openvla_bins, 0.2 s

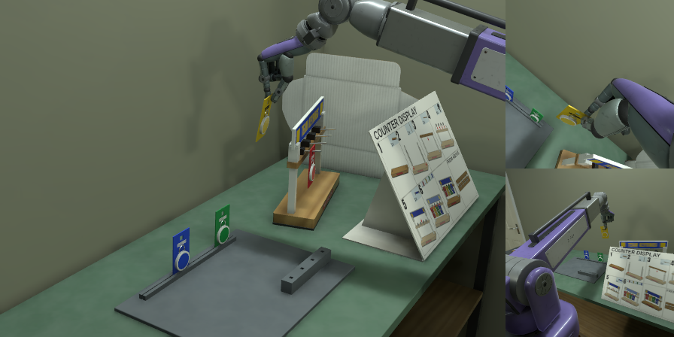R 39 -152 1385, -11 92 37, -88 -26 39, 0, tips 15 42 122, 17 54 121, 6 34 77, -8 29 68, -17 31 61. Base. Camera 697, 2 -93 -36

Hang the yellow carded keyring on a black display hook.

153 109 149 129 124 130 1 128 128 128 128 128 128 128 128 128 128 128 128 128 128 128 128 128 128
